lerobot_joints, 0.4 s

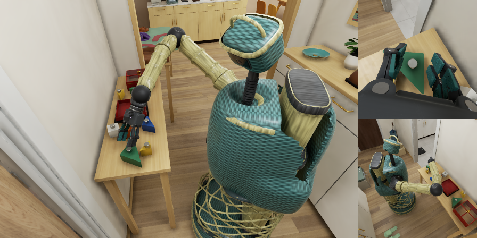R joints 119 29 75 126 92 40 30, 560 163 123, 20 59 -78, 95 -32 0, 56. Torso joints 443. Base. Camera 104 673 775, 26 -72 -65, -95 -30 -5
{"j1.pos": 119.2, "j2.pos": 28.6, "j3.pos": 74.8, "j4.pos": 125.8, "j5.pos": 91.8, "j6.pos": 40.3, "j7.pos": 30.3, "grip.pos": 50, "t1.pos": 443.4, "forward.pos": 0.0, "left.pos": 0.0, "turn_left.pos": 0.0}

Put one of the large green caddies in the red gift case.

{"j1.pos": 119.3, "j2.pos": 28.7, "j3.pos": 74.9, "j4.pos": 126.2, "j5.pos": 92.0, "j6.pos": 40.4, "j7.pos": 30.5, "grip.pos": 50, "t1.pos": 443.4, "forward.pos": 0.0, "left.pos": 0.0, "turn_left.pos": 0.0}
